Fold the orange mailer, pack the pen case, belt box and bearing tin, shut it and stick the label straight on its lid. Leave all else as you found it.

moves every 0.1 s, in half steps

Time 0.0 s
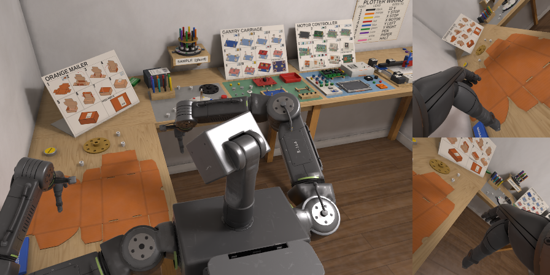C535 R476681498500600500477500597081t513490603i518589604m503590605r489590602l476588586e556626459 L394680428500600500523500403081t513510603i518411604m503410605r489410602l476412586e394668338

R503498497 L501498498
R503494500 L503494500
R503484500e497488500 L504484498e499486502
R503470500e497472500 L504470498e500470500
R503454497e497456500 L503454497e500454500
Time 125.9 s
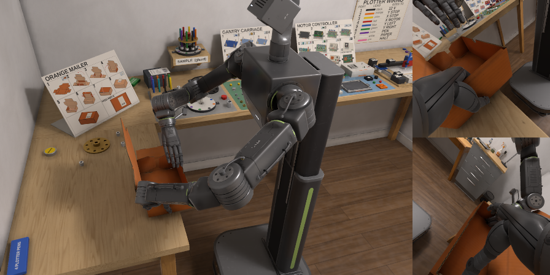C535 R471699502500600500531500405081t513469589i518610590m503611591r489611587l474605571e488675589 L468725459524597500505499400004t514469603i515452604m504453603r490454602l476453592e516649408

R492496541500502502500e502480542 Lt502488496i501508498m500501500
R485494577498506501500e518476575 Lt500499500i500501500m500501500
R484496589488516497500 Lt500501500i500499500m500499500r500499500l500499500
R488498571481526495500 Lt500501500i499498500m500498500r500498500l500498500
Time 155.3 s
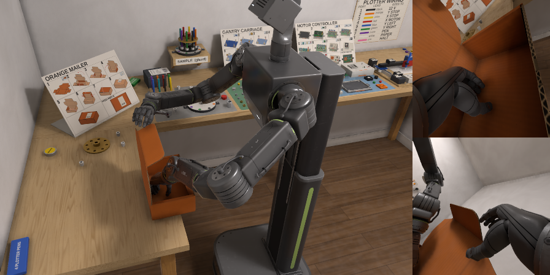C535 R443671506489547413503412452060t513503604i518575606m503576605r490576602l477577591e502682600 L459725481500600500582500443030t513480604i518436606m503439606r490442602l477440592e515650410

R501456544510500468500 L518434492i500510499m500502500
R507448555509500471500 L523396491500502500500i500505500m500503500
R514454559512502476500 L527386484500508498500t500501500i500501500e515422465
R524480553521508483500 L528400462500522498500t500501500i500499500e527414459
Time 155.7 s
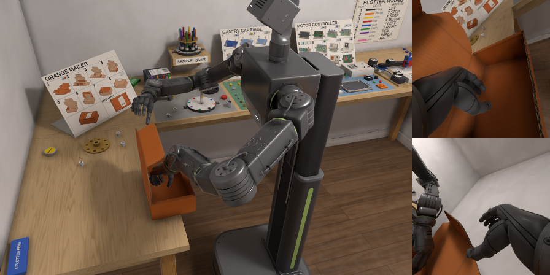C535 R444663515496554416488416446060t513503604i518575605m503576605r490576602l477577591e501672611 L463710479500600500581500441023t512479604i518444605m503442606r490442602l477440592e517642405

R529508542532512487500 L526420438501532496500e537412458
R531526534537514491500 L521440425501540494500
R531530533541516492500 L519454422503544495500
R533530533541516492500 L516464430503544497500
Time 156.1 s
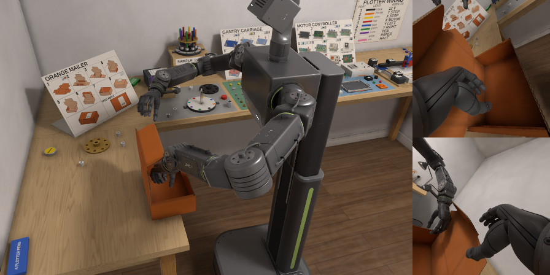C535 R449668522494572431477431431060t513503604i518575605m503576605r490576602l477577591e504659623 L466700467503600500565498424024t512479604i518443605m503443606r490442602l477440592e524629398

R534530535541516492500 L515474442503544497500
R534528535541516492500 L509488455503544497500
R534528535541516492500 L506502468503546495500
R532528535541516492500 L503516480503546497500
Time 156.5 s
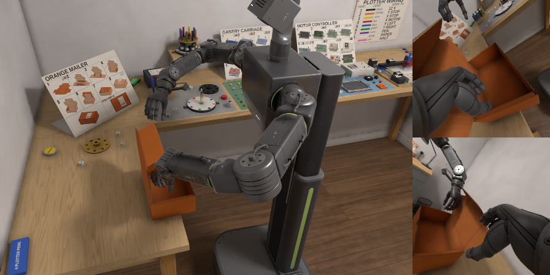C535 R455674529492587451467451419060t513503604i518575605m503576605r490576602l477577591e506645630 L468698459505600501543498410024t512479604i518443605m503443606r490442602l477440592e529628395

R532530535541516492500 L500522490503546497500
R531532534541516492500 L499528496503544497500
R531532533541516494500 L498526500503538497500
R531532534541518494500 L498518501500526498500e475512516
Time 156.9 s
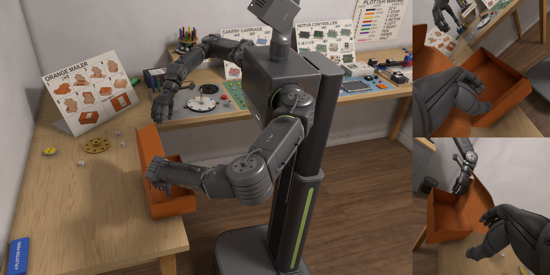C535 R460680535492596474458473414060t513503604i518575605m503576605r490576602l477577591e508639632 L467703458508600501519499402024t512479604i518443605m503443606r490442602l477440592e526634397

R528526530536516495500 L500508500500512500500
R518516519524510496500
R510506509
hold
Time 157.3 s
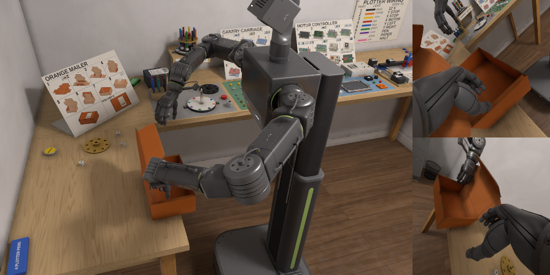C535 R462682539493599487452486413060t513503604i518575605m503576605r490576602l477577591e508639633 L467703458507600501516499401024t512479604i518443605m503443606r490442602l477440592e524634398

L502500500
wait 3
R504498499 L504498499
hold
R504498499
L502500499
hold
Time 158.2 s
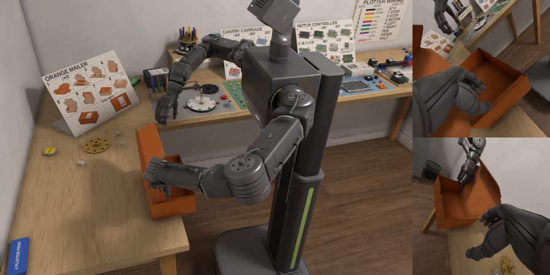C535 R463682539493599488452486413060t513503604i518575605m503576605r490576602l477577591e508639633 L467703458507600500516499401024t512479604i518443605m503443606r490442602l477440592e524634398

hold
L517504490500498500500
L529512483500496500500
L530532481501496496500
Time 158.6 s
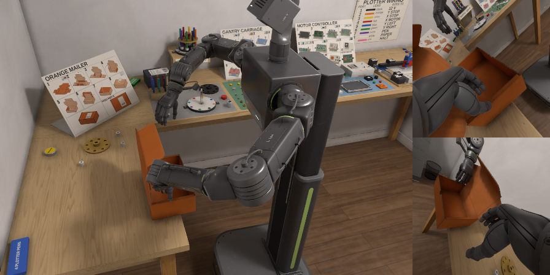C535 R463682539493599487452486413060t513503604i518575605m503576605r490576602l477577591e508639633 L470705457508600501518499402024t512479604i518443605m503443606r490442602l477440592e526634397

L520552486502498490500
L508568494503498486500
L502572499503500486500
R502500500 L500562500501500488500e476532523
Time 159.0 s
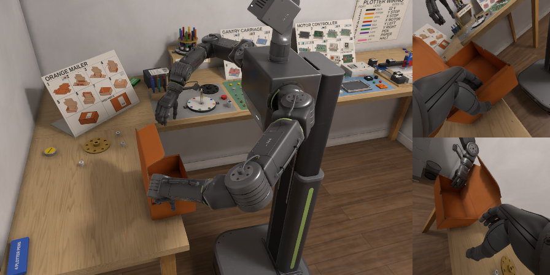C535 R463682539493599488452486413060t513503604i518575605m503576605r490576602l477577591e508639633 L472716455515599503518500402024t512479604i518443605m503443606r490442602l477440592e525640398

L502548500500500490500e481526520
L502536500500500492500e481518518
L502532500502500492500e488522516
Le489514512
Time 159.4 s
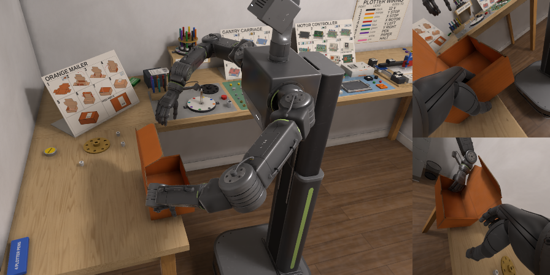C535 R463682539493599487452486413060t513503604i518575605m503576605r490576602l477577591e508639633 L472723455520598503518499402024t512479604i518443605m503443606r490442602l477440592e522644401

L500510500
hold
hold
hold
L502500499t500495500i500504500m500506499r500505500l500505500
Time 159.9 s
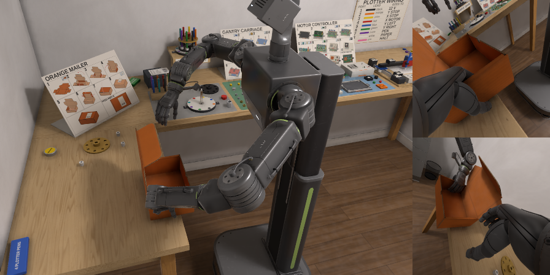C535 R463682539493599487452486413060t513503604i518575605m503576605r490576602l477577591e508639633 L472724455521598503518500402024t512479604i518443605m503443606r490442602l477441592e522645402

L500502498500502498500
L500504498500504498500t500495500i500504500m500506500r500505500l500505500
L500504500501506496500t500496500i500504500m500504500r500505500l500505500
L500508500t500496500i500504500m500504500r500505500l500505500
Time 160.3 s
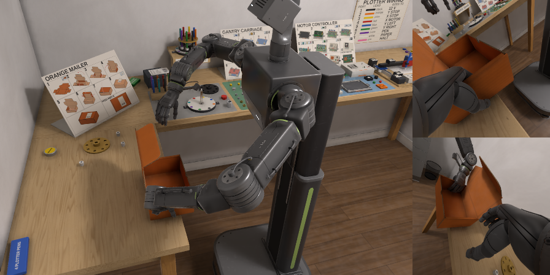C535 R463682539493599487452486413060t513503604i518575605m503576605r490576602l477577591e508639633 L471724455522597503516500401012t513473604i518448605m503449605r490448602l477447592e521645403

L500514498t500496500i500504500m501500500r500505500l500505500
L500518498t500496500i500499500m500499500r500505500l500506500
L502522499499500496500t500496500r500505500l500506500
L502526499t500499500i500501500m500501500r500503500l500502500
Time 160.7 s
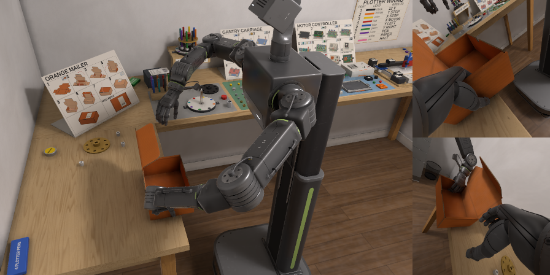C535 R463682539493599487452486413060t513503604i518575605m503576605r490576602l477577591e508639632 L471725456521598503515500401009t513470605i518448605m503449605r489454603l477454592e521646403

L503528497500500492500t500494498i500505499m500503499r500502499
L503528497t501488495i499508498m500504499r500502499
Lt501485494i499508497m500504498r500502499
hold
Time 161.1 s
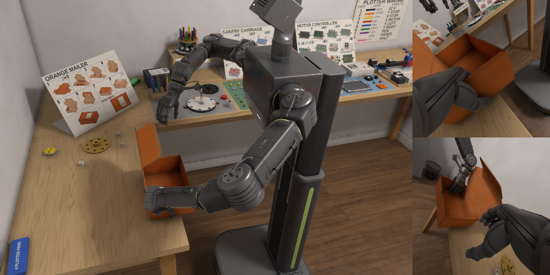C535 R464682539493599487452486413060t513503604i518575605m503576605r490576602l477577591e508639632 L471725456520598503515500401005t513470604i517452605m503452604r490454602l476453592e520647404

Lt501485495m500503499l500501500
Lr500501500
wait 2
L505514497t501482493i500508497
L503504497t502476489i500512496m500505498r500502499
L498502500t502475488i500512495r500503499
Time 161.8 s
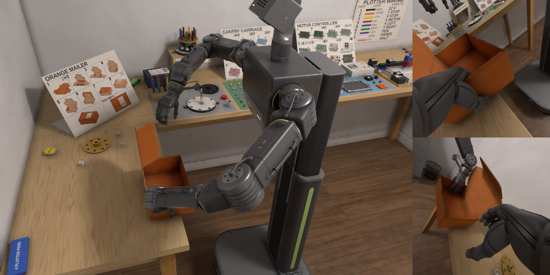C535 R463682539493599487452486413060t513503604i518575605m503576605r490576602l477577591e508639632 L471725455520598503515499401005t513469604i518452605m503452605r489454602l476454592e521646403

L488504505t502475488i499513495m501506497
L472506514i498514494
L457506522
L441506531e442512558
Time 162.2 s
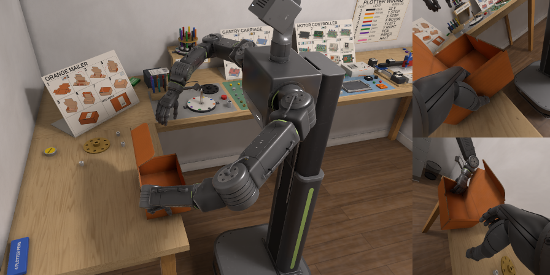C535 R463682539493599488452486413060t513503604i518575605m503576605r490576602l477577591e508639632 L467724457522598503515500401004t513468604i516452605m504452605r489454602l476454592e517647406

L431508536
L424508539
L424508539
L431508536499502496500
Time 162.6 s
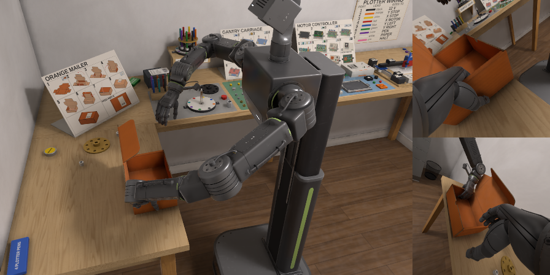C535 R463682539493599488452486413060t513503604i518575605m503576605r490576602l477577591e508639632 L454724463522597503515500401004t513468604i516451605m504452605r489454602l476454592e508649417

L440508532
L456508526
L470508519
hold
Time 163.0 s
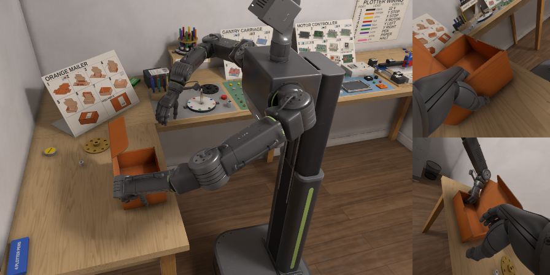C535 R463682539493599487452486413060t513503604i518575605m503576605r490576602l477577591e508639632 L445725468522598503515500401004t513468604i516451605m504452605r489454602l476454592e502652429

L497506505
L502506500
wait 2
Lt501481492i501511496m500505498
Lt500493498i501504499m500502499r500501500
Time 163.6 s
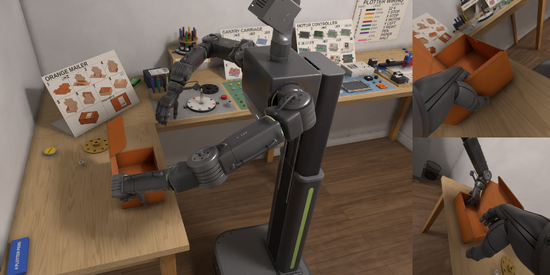C535 R463682539493599487452486413060t513503604i518575605m503576605r490576602l477577591e508639633 L444725468522598503515500401004t513468604i516451605m504452605r489454602l476454592e501652430

Lt500501500i500499500m500499500r500499500l500499500
Lt500501500i499499500m500499500r500498500l500498500
Lt500502500i499498500m500498500r500498500l500497500
Lt500502500i499498500m500498500r500497500l500497500
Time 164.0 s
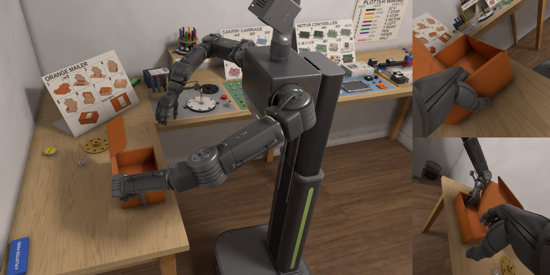C535 R463682539493599487452486413060t513503604i518575605m503576605r490576602l477577591e508639633 L444725468522598503515500401009t513471604i515449605m504450605r489452602l477452592e501652430

Lt500506500i500495500m500494500r500493500l500494500
Lt500511500i501489500m500489500r500488500l500485500
Lt500514500i502486500m500486500r500484500l500485500
Li502490500
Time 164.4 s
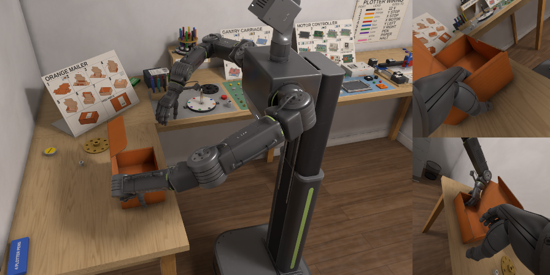C535 R463682539493599487452486413060t513503604i518575605m503576605r490576602l477577591e508639633 L444725468522598503515500401032t513482605i517437605m504438605r489438602l477438592e501652430

Ll500492499
Lr501498500
Ll500497500
hold
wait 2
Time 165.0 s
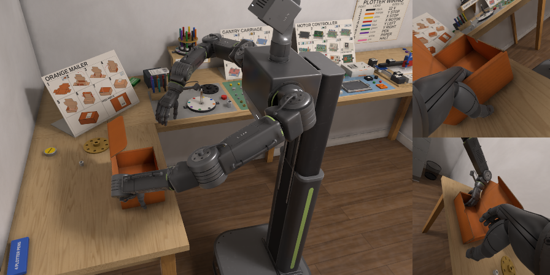C535 R463682539493599487452486413060t513503604i518575605m503576605r490576602l477577591e508639633 L444725468522598503515500401040t513487604i517434605m504435605r490434602l477432592e501652430

hold
L502494499500500500500
L500482498499498506500
L499470496497496512500
L499458496499494514500e513462456
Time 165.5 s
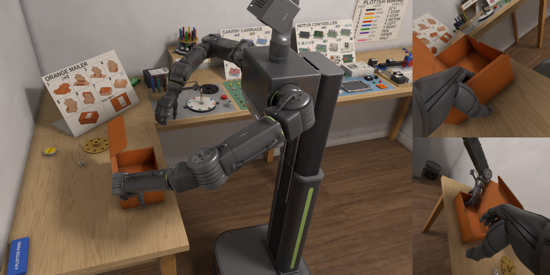C535 R462683539494599487452486413060t513503604i518575605m503576605r490576602l477577591e508639633 L443723468519598502516499401040t513487604i517434605m504435605r490434602l477432592e502650427

L503436497498496518500
L507414498497498520500
L515400491497496522500
L527400482497492520500
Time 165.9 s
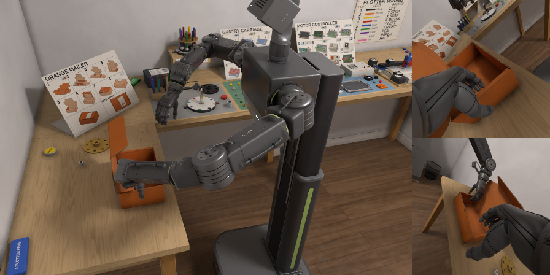C535 R463682539493599487452486413060t513503604i518575605m503576605r490576602l477577591e508639633 L443710468507600500518499402040t513487604i517434605m504435605r490434602l477432592e506640416

L553416462500482516500e566436416
L578434443501474511500e589440407
Re497502497 L598452430505468505500
L605462425506466501500
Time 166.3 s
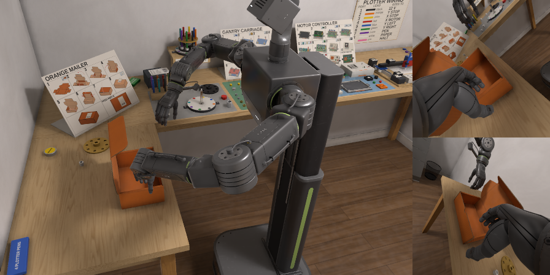C535 R463683539494599487452486413060t513503604i518575605m503576605r490576602l477577591e508640633 L454697459498600500531501405040t513487604i517434605m504435605r490434602l477432592e520629401

L605462425506464501500
L605466425504464501500
L605466425504464501500
L606466423504464501500
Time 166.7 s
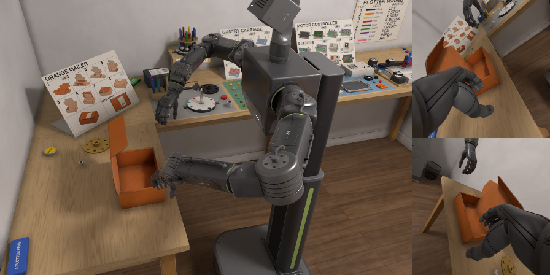C535 R463682539494599487452486413060t513503604i518575605m503576605r490576602l477577591e508639633 L472691447496600503550504414040t513487604i517434605m504435605r490434602l477432592e544625389

L606466423504464501500
L606468423504464501500
L604468423504464501500
L604468423504464499500
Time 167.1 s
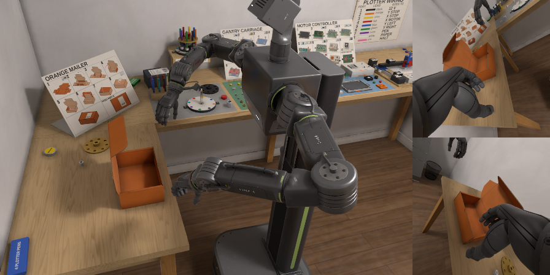C535 R463682539493599487452486413060t513503604i518575605m503576605r490576602l477577591e508639633 L489685434493600504567508426040t513487604i517434605m504435605r490434602l477432592e573628386

L604466423504464499500
L598468428504466499500e652536552
L571478448502474500500
L540490473
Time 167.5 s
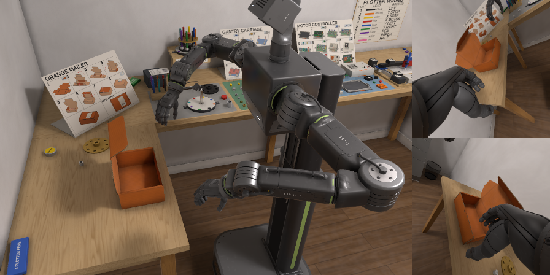C535 R463682539493599487452486413060t513503604i518575605m503576605r490576602l477577591e508639632 L505679422491599506580511442040t513487604i517434605m504435605r490434602l477432592e599633393

hold
hold
hold
hold
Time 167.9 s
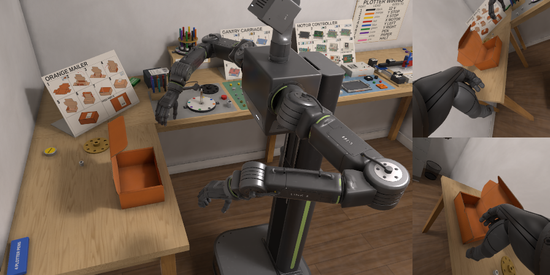C535 R463682539494599488452486413060t513503604i518575605m503576605r490576602l477577591e508639632 L506679421492600505582510443040t513487604i517434605m504435605r490434602l477432592e601634395

hold
B501501497
B504504486
B510508471
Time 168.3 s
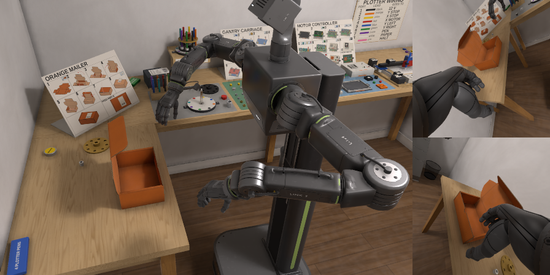C535 R463682540493599488451486414060t513503604i518575605m503576605r490576602l477577591e509639633 L505679421492600505581510442040t513487604i517434605m504435605r490434602l477432592e599634393

B515512455
B520515443
B523518433
B525519427
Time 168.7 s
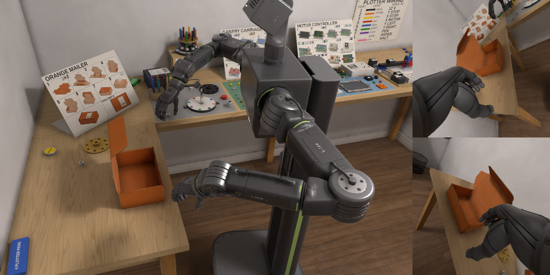C535 R461682549491599489438486423060t513503604i518575605m503576605r490576602l477577591e521639634 L485679425493600507571510430040t513487604i517434605m504435605r490434602l477432592e573634383

B525520425
B524519427
B522517433
B520515442
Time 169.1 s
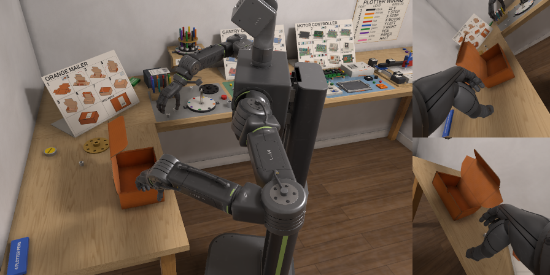C535 R462682561489599491423486437060t513503604i518575605m503576605r490576602l477577591e538639632 L459680435494600508555510417040t513487604i517434605m504435605r490434602l477432592e537634376

B516512454
B511509468
B505504483
hold
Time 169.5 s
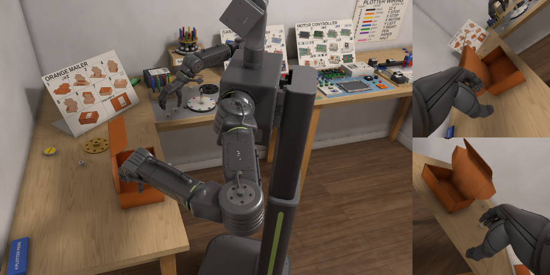C535 R462682567489599492417486445060t513503604i518575605m503576605r490576602l477577591e546639630 L446680442495600509546510412040t513487604i517434605m504435605r490434602l477432592e519634376

hold
hold
hold
hold
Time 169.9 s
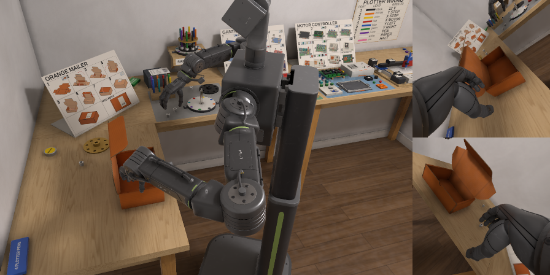C535 R463682568488599492418486445060t513503604i518575605m503576605r490576602l477577591e546639630 L447679443495600508546510412040t513487604i517434605m504435605r490434602l477432592e519634376

hold
hold
hold
R502502501 L502500501
